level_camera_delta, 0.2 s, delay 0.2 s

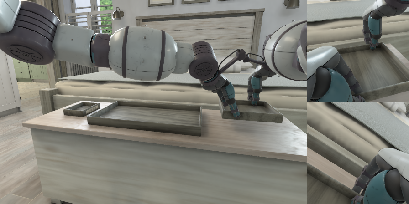R 434 196 752, 0 100 1, 26 -1 96, 3, tips 22 50 152, 29 73 153, 6 74 154. L 290 198 609, 48 87 -12, -25 0 -97, 0, tips 21 -46 152, 25 -68 154, 9 -54 82. Camera 280, 0 25 97, 100 1 0

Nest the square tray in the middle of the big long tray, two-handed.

R409489523500500500497t503528488i500484493m500491495 L409489523500501500500t504472488i506529486m500499497
